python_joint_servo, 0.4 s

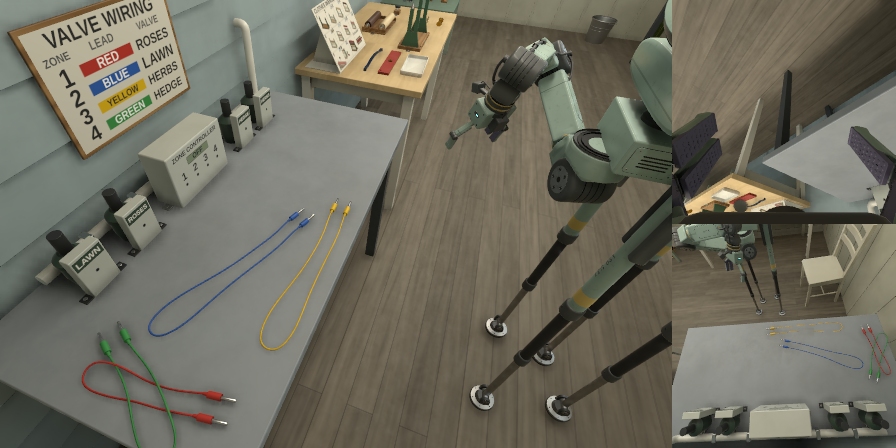R joints 73 111 -47 136 119 -115 -61, 504 -53 203, 18 -31 -93, 77 64 -6, 120. Torso joints 591. Base. Camera 590 845 726, 21 -66 -72, -94 -33 3
arm.servo_j([1.281, 1.932, -0.829, 2.367, 2.076, -2.010, -1.057])
arm.gripper.move(0.120)
torso.move(0.591)
base.move(0.000, 0.000, 0.000)

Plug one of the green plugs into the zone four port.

base.move(0.071, 0.075, 0.002)
